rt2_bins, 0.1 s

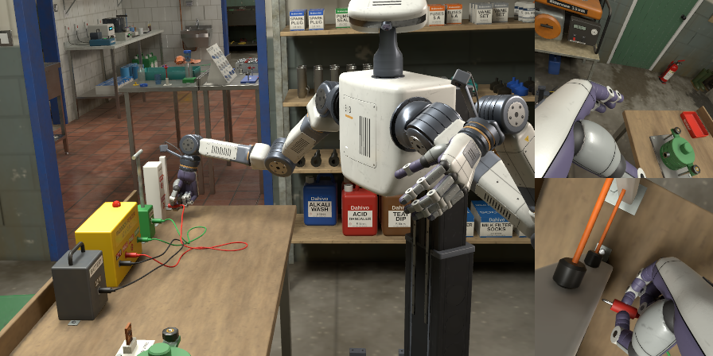R 446 -679 47, 59 51 -62, -32 -56 -77, 0, tips 18 36 106, 18 57 108, 6 45 63, -10 43 56, -22 42 51. L 327 492 426, 73 -44 -52, -46 -88 11, 96, tips 15 12 123, 21 -106 124, 4 -106 125, -13 -107 122, -28 -104 102. Base. Camera 949 1422 782, -36 -89 -29, -92 38 -4

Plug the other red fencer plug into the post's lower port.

0 130 127 128 128 128 128 255 128 128 128 128 128 128 128 128 128 128 128 128 128 128 128 128 128 128 128 128 128 0 128 128 128 128 128 128 128 128 128 128 128 128 128 128 128 128 128 128
